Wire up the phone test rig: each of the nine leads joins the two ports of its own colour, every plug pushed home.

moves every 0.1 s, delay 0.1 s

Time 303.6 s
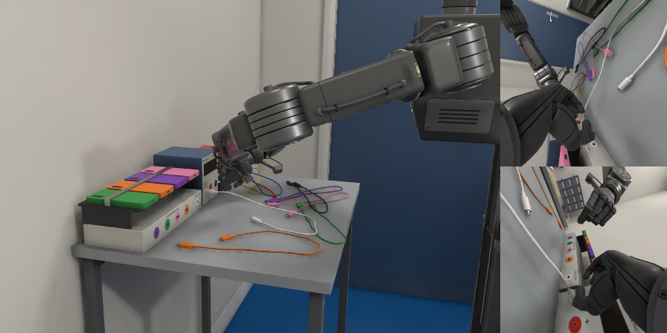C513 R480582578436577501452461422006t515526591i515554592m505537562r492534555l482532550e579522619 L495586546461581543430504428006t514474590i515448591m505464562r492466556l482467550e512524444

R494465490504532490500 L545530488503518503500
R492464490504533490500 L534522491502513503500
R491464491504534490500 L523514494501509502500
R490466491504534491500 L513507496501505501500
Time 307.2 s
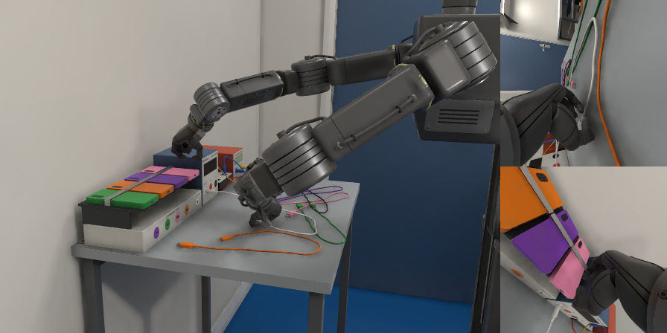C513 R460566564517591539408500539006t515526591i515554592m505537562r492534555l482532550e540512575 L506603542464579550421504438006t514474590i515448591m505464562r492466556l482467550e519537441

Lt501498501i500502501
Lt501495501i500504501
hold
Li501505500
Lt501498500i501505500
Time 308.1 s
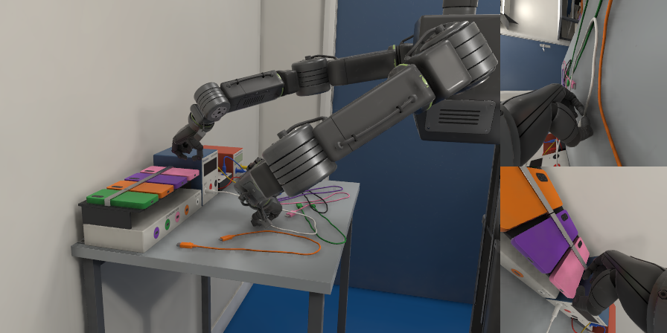C513 R460566564517591539408500539006t515526591i515554592m505537562r492534555l482532550e540512575 L506602542465579550421504438000t514468591i515453592m505464562r492466556l482467550e519537441

Lt501496497i501506497m500500498r500500497l500500498
Lm500500497
Ll501500498
Lt501495498m500500497r500500498l501500498
Lm500500497r500500498
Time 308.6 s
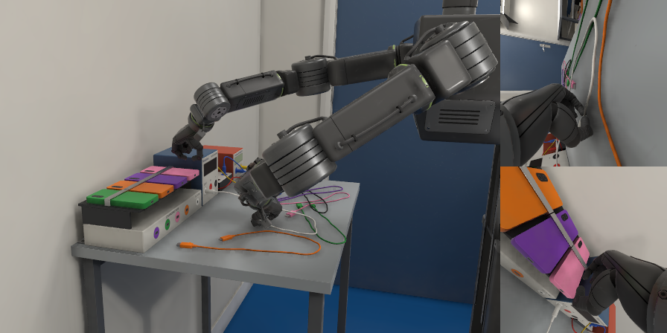C513 R460566564517591539408500539006t515526591i515554592m505537562r492534555l482532550e540512575 L506602542465579550421504438000t514469590i516454592m506464559r492466553l483467548e519537441

Lr500500498l500500498
Lm500500497r500500498l500500498
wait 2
Lm500499499r500499498l500499499
L500499499
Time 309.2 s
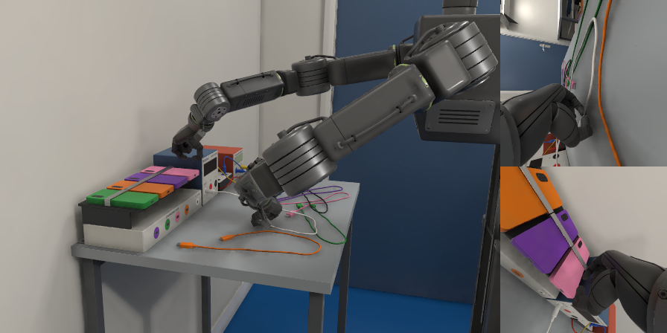C513 R460566564517591539408500539006t515526591i515554592m505537562r492534555l482532550e540512575 L506602542465579550421504438000t514469590i515454592m506463555r492466550l482467545e519537441

L501497499
L499488500500499500500
L497475503501497500500t501496498i501505498r499499499l500499499
L491461509502492499500t501497498i501504498r499499500l500499500
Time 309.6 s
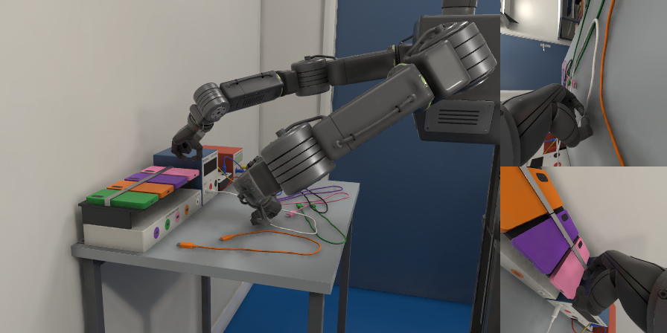C513 R460566564517591539408500539006t515526591i515554592m505537562r492534555l482532550e540512575 L505599542464579550422504437000t514469591i516454592m506463555r492465549l482466544e517535441

L483450517504485497500m500500501r500500501l500500501
L473452525505479495500m500500502r500500502e482466515
L465464533507475494500e485474526
L460486537508473494500e494494534
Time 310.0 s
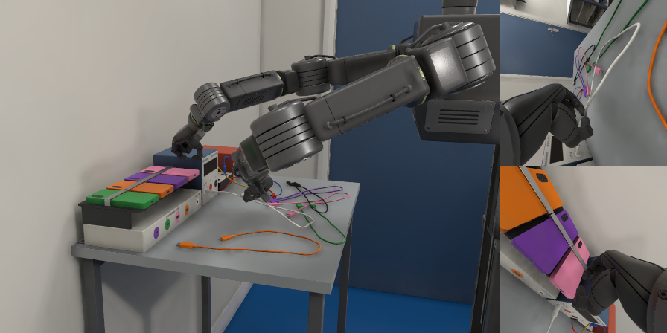C513 R460566564517591539408500539006t515526591i515554592m505537562r492534555l482532550e540511575 L495584550456578545440512421000t515469591i516454592m506463556r492465550l482466545e512525444

L461510538509473495500e508524537
L465528533508475496500e518541537
L470537525507478497500
R502499500 L475534518505484498500t500496498
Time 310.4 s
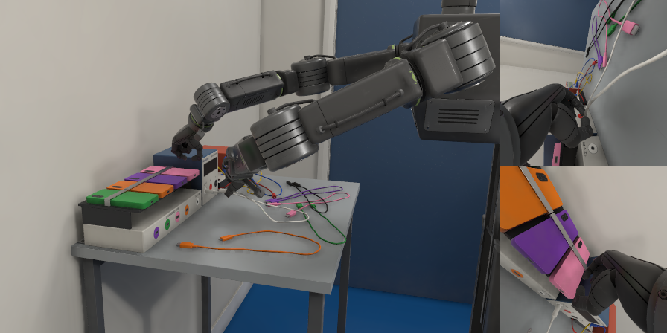C513 R460566564517591539408500539006t515526591i515554592m505537562r492534555l482532550e540511575 L483592561449577539465522409000t515469591i516454592m506463556r491465550l482466545e516534456

L480525512503490499500t500495498i500505498
L484514508501494500500m500500499r500500499l500500499
L488505504i501505497m500500498
L493501501i501504497
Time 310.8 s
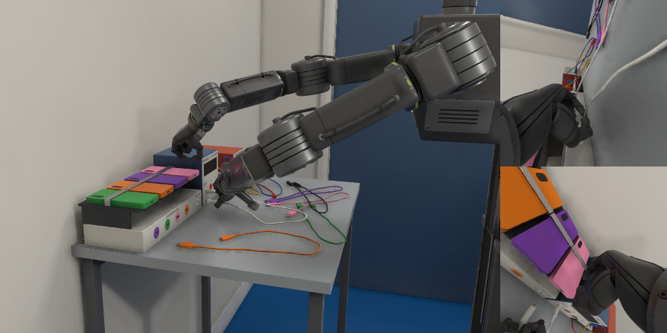C513 R460566564517591539408500539006t515526591i515554592m505537562r492534555l482532550e540511575 L477597564447577536471524407000t514469591i516455592m506463555r492465549l482466545e517535465

L497499500t501496498i501503498m499500500
Lm500500501r500500501l501500501
Lm500500502
hold
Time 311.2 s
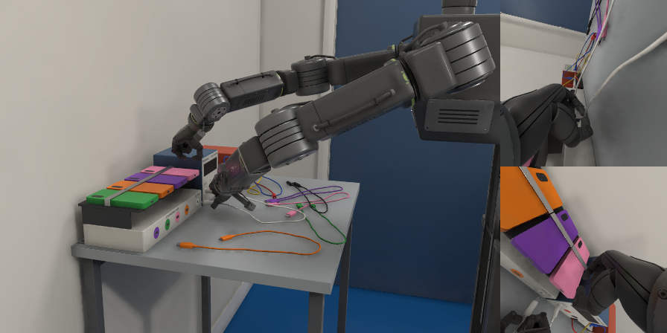C513 R460566564517591539408500539006t515526591i515554592m505537562r492534555l482532550e540511575 L476597564447577536472524407000t515469591i516454592m505463557r492465550l482466545e516532466

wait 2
L502499500
L501499500500499500500
L499499501500498500500
L498499501500497500500
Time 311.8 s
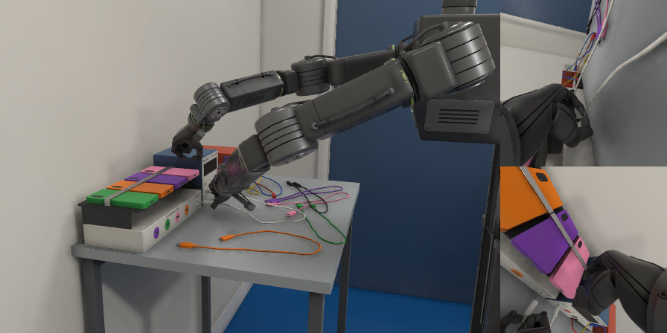C513 R460566564517591539408500539006t515526591i515554592m505537562r492534555l482532550e540511575 L475597564447577536472524407000t515469591i516454592m505463557r492465550l482466545e516532467

L498499501
L499499501
L498498501
L499498501
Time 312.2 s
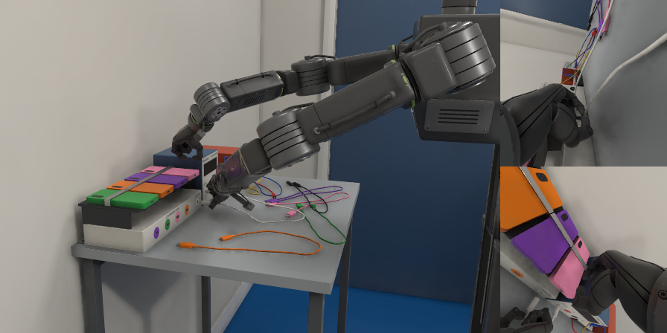C513 R460566564517591539408500539006t515526591i515554592m505537562r492534555l482532550e540511575 L474597565446577535474524406000t515469591i516454592m505463557r492465550l482466545e516532468

L499498501
L499498500
L498498500
L499499499
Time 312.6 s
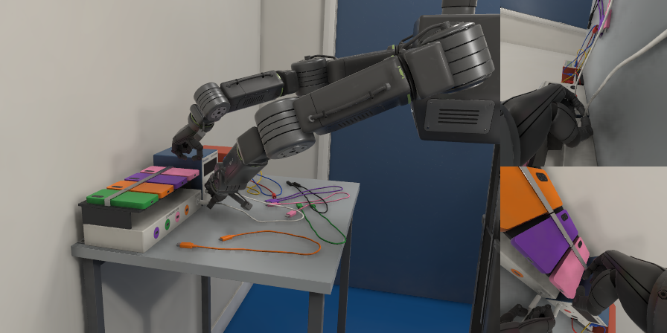C513 R460566564517591539408500539006t515526591i515554592m505537562r492534555l482532550e540511575 L473597565446577535474524406000t515469590i516454592m505463557r492465550l482466545e515528472

L498498500
L498499499i500504498
L497498500t500495498
Li501505497m500500499r500500499l500500499
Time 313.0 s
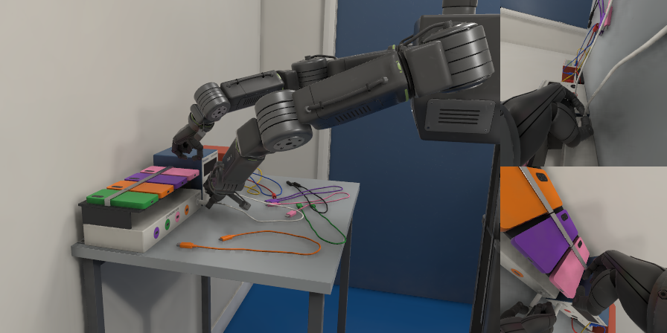C513 R460566564517591539408500539006t515526591i515554592m505537562r492534555l482532550e540512575 L472597565446577535474524406000t515469590i516454592m505463557r492465550l482466545e514526474

L499498500m500500498
Lr500499498l500499499
L499499499
Lm500500499
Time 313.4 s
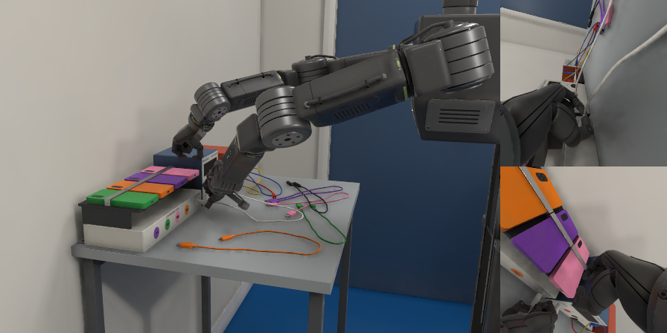C513 R460566564517591539408500539006t515526591i515554592m505537562r492534555l482532550e540512575 L471597566446577535474524407000t516469590i517454592m505463555r492465549l482466544e514525475

hold
hold
L499499499t499494497i500506497r500500499l500500499
L497499500t499493497i500507497m500500499
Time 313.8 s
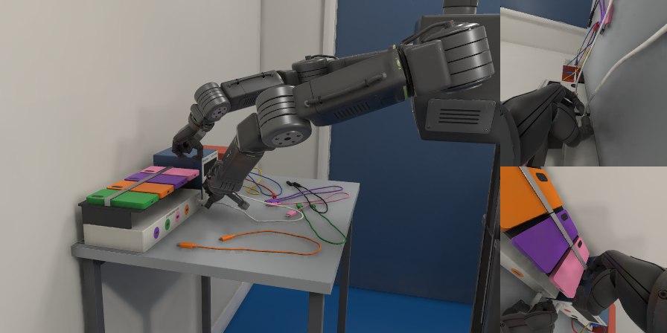C513 R460566564517591539408500539006t515526591i515554592m505537562r492534555l482532550e540512575 L471597566446577535474524406000t515469590i516454591m505463554r492464548l482465544e514525475

L496499500
L495499501
L496500500
L496500499
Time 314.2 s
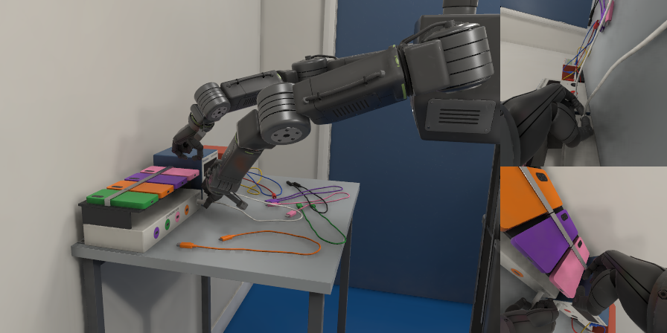C513 R461566564517591539408500539006t515526591i515554592m505537562r492534555l482532550e540512575 L470597566446577535474524407000t515469590i516455592m506463553r492464548l482465543e515524477

L495500498
L495499498e501503502
hold
L495498498
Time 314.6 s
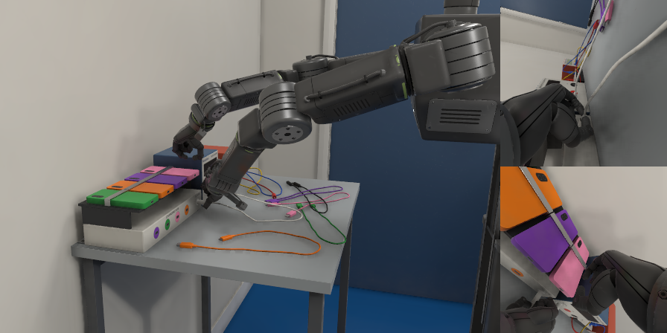C513 R461566564517591539408500539006t515526591i515554592m505537562r492534555l482532550e540512575 L470598566446577535474524407000t515469590i516455591m506463553r492464548l482465543e515524478

hold
L495499499
hold
hold
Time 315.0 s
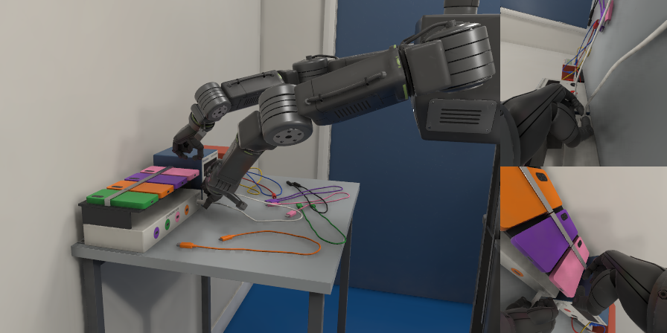C513 R461566564517591539408500539006t515526591i515554592m505537562r492534555l482532550e540512575 L470598566446577535474524407000t515469590i516455591m506463553r492464548l482465543e515525478

hold
hold
Le501504498
hold
Le503510495
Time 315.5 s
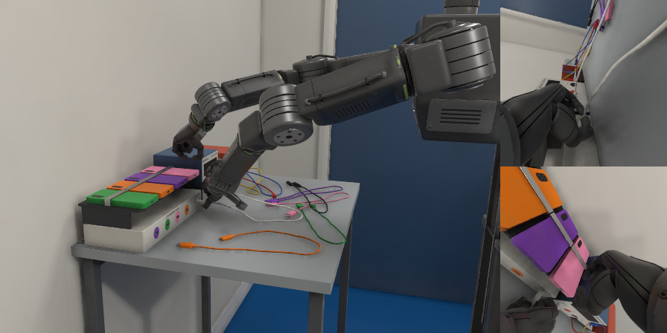C513 R461566564517591539408500539006t515526591i515554592m505537562r492534555l482532550e540512575 L470598566446577535474524407000t515469590i516455591m506463553r492464548l482465543e515526477

hold
Le503509496
hold
Le503507498
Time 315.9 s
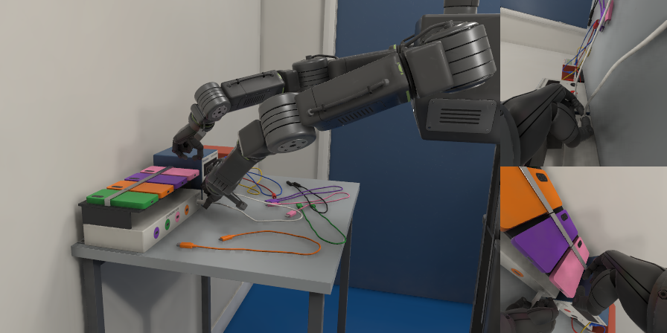C513 R461566564517591539408500539006t515526591i515554592m505537562r492534555l482532550e540512575 L470598566446577535474524407000t515469590i516455591m506463553r492464548l482465543e516529475

Lm500499499r500499499
L497499498t500495498i501504498m500500501r500500501
L499499498t499500500i500498500m500500502r500500503l501501503
L501499498t499504500i499493500m500501505r500501505l501502505
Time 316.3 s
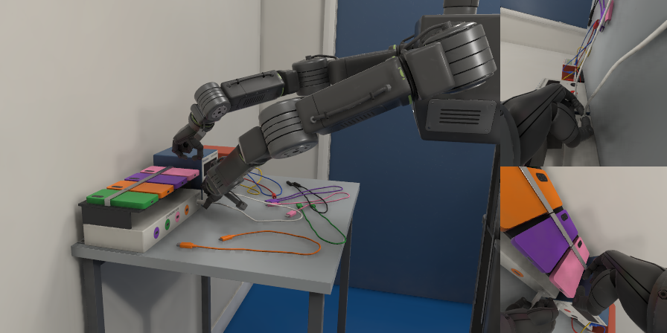C513 R460566564517591539408500539006t515526591i515554592m505537562r492534555l482532550e540512575 L470597566446577535474524407000t515469590i516455591m506462553r492464548l482465543e516530473

L503499499t499505501i499493501m500502507r500502506l500501504
L505498499t499505501i499493501m500501507
L507496498r500501503l500500501
L512490494501499500500t500501500i500499500l501501502
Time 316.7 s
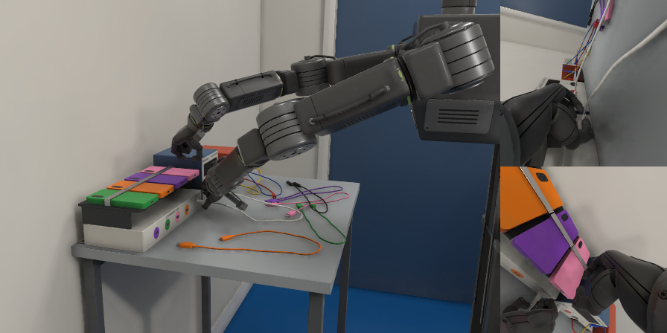C513 R460566564517591539408500539006t515526591i515554592m505537562r492534555l482532550e540512575 L470597566446577535474524406006t514474590i515447592m506464561r492466554l482467548e516531472

L518484490501498500500
L522478487504493498500
L522474484508488497500l500500501e505519459
L519471482513480496500
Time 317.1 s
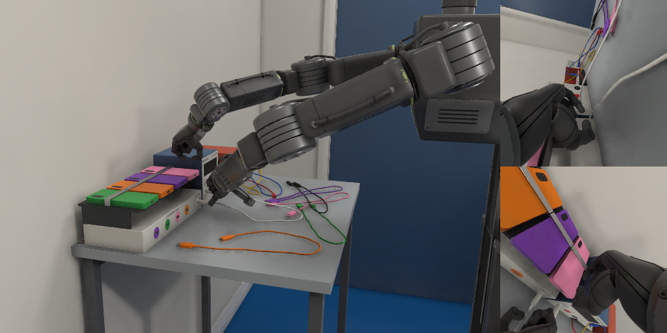C513 R460566564517591539408500539006t515526591i515554592m505537562r492534555l482532550e540511575 L477591562445577534481528406007t514474590i515447592m506464562r492466555l482468550e515533460

R502499500 L516470480516474495500
R507500502499499501500 L514474476519470495500
R515502504498498501500e506498520 L513480472520468496500
R530506508494495503500e515493543 L514489469521467498500e564559485
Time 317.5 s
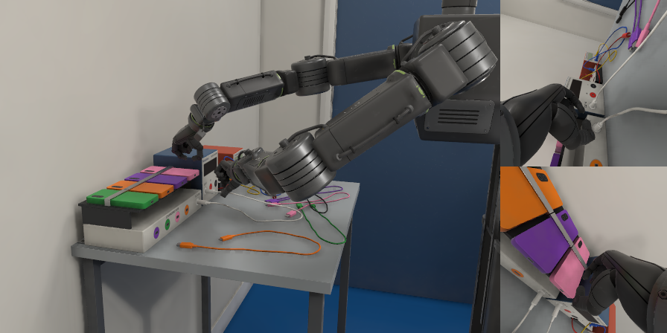C513 R461566564516591538408500539006t515526591i515554592m505537562r492534555l482532550e541511578 L482583556441574532507544410007t514474590i515447592m506464562r492466555l482468550e527550449

R547511513490493504500e525488561 L515495468521467500500e570554493
R561515519487490505500e539492574 L517501469520468502500e572547501
R570519524485489504500e552499577 L517504471518470503500
R568520532483488504500e563504574 L514505476514475503500
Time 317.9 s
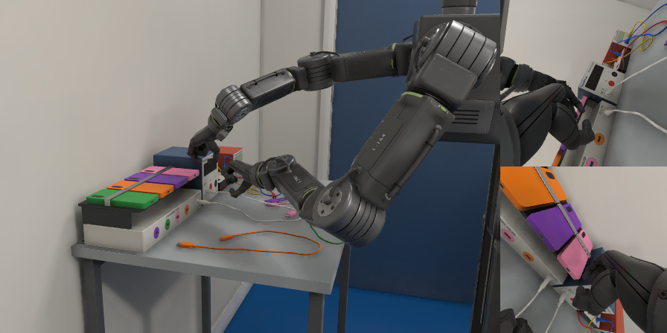C513 R478571569507596528404498528006t515526591i515554592m505537562r492534555l482532550e552509601 L487581545430568524540564434007t515474590i515447592m506464562r492466555l482468550e550566447

R562520540483487504500e571506567 L511504483510482503500
R554522548482487503500e575503558 L507503490506489502500
R548524554482487503500
R546528556482487503500
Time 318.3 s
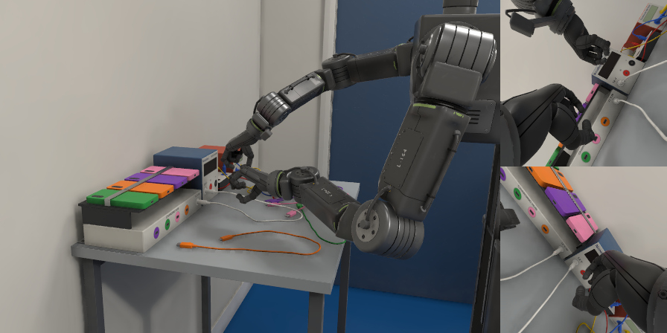C513 R495578581500599511401498516006t515526591i515554592m505537562r492534555l482532550e576510621 L489582540426564518548570447007t515474590i515447592m506464562r492466555l482468550e560570448

R547531553482488503500
R546531545484489502500
R542529536486490501500
R533523525490492501500
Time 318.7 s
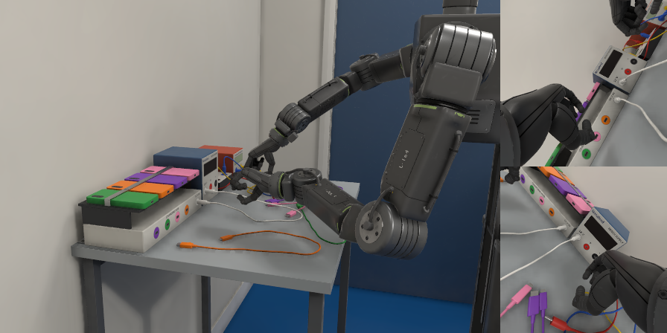C513 R511588598498600491400498502006t515526591i515554592m505537562r492534555l482532550e597510629 L490582540425564518548571448007t515474590i515447592m506464562r492466555l482468550e560570449

R523516516493495501500
R513509509
R506504504498499500500
hold
